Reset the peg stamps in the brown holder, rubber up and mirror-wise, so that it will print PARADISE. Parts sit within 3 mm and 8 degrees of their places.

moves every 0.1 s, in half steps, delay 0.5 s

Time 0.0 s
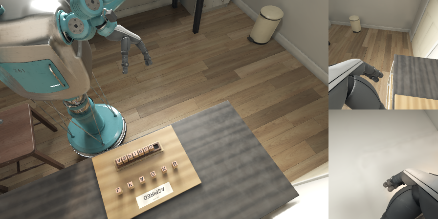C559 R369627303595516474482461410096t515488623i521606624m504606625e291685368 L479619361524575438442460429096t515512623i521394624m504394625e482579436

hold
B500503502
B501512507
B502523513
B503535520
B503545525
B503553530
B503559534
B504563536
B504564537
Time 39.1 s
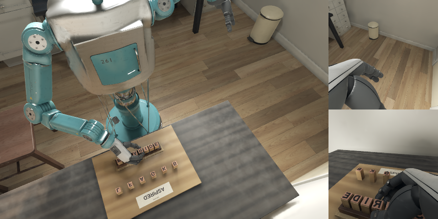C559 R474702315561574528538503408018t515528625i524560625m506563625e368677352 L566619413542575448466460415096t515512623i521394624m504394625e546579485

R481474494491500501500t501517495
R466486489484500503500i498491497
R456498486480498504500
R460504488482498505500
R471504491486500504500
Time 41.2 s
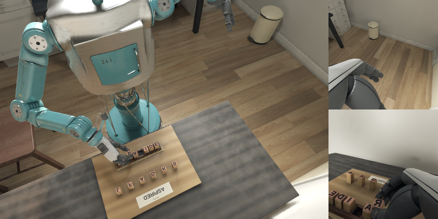C559 R463697311558580514540487409015t515531624i523561625m506561625e358672352 L566619413542575448466460415096t515512623i521394624m504394625e546579485

R501508503505500497500
R497512495509500497500
R497516491518500495500
R497518489522500496500
R499514491518500497500
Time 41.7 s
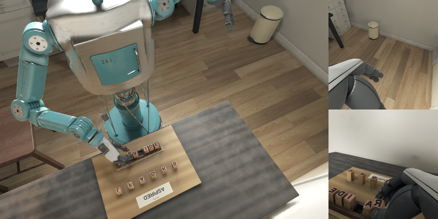C559 R463699311558580514540487409015t515531624i523561625m506561625e358673353 L566619413542575448466460415096t515512623i521394624m504394625e546579485

R499508496511500497500
R499504497
hold
R500500500
hold
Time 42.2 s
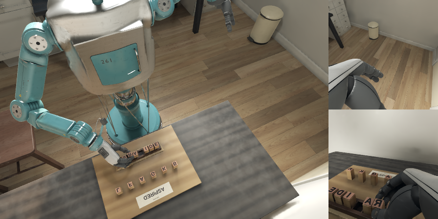C559 R463702310561576523540496408015t515531624i523561625m506561625e357672351 L566619413542575448466460415096t515512623i521394624m504394625e546579485

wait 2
R500500500502500501500t500509498i500496499m500495498
R500500500502502501500t501500500i500499500m500499500
Rt500499500i500501500m500501500
Rt500499500i500502500m500502500
R500498500t500499500i500503500m500503500
R500496500t500498500i500503500m500503500
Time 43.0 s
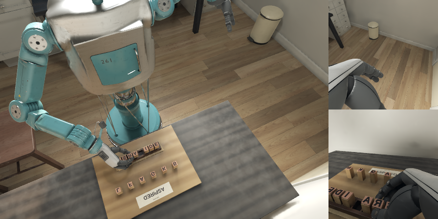C559 R463703310562574527540500408015t515531624i523561625m506561625e357671350 L566619413542575448466460415096t515512623i521394624m504394625e546579485

R500490500t500494500i500507500m500507500
R502484501
R513476506
R527470513502500501500
R548474521503500499500e538510491
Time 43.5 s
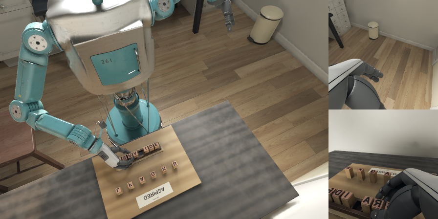C559 R463703310562574527539501408019t515529625i524563625m506563625e358671350 L566619413542575448466460415096t515512623i521394624m504394625e546579485

R564482528503500499500e554518494
R572498533503500499500e564526503
R570510532503502499500e563528511
R557522526
R540528519501500498500
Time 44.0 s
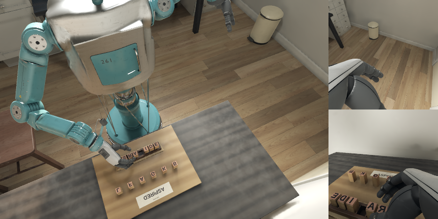C559 R466698311562574528539502408032t515523625i524570625m506570625e360672349 L566619413542575448466460415096t515512623i521394624m504394625e546579485

R520526508
R507518504
R500510500
hold
hold
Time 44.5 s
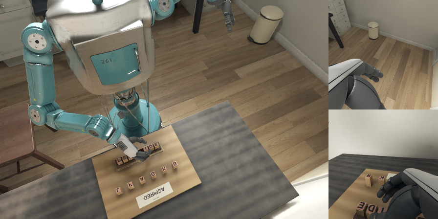C559 R483698318563573529538503408032t515523625i524570625m506570625e375677350 L567619413542575448466460415096t515512623i521394624m504394625e546578485

hold
R500504500t500507500i500495500m500495500
R500506500
Rt500507500i500495500m500495500
Rt500506500i500494500m500494500
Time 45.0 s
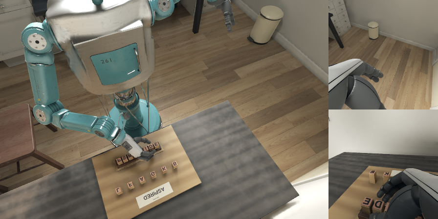C559 R485703320563572529539503408032t515523625i524570625m506570625e377679352 L566619413542575448466460415096t515512623i521394624m504394625e546579485

Rt500505500i500495500m500495500
Rt500501500i500494500m500494500
Rt500506498i500498499m500498499
Rt501514495i499496498m500496497
R500492500t502521493i499494497m499493496
R500482500i498491497m499492496
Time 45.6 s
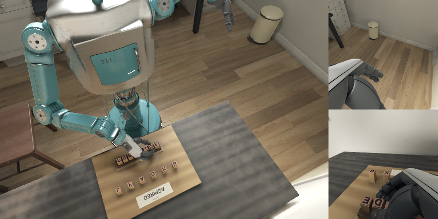C559 R485703320563572529539503408019t516530625i524564626m506564626e377679352 L566619413542575448466460415096t515512623i521394624m504394625e546579485

R501468498m499491496
R500458500
R500452500
R498452499
R490460497497500501500
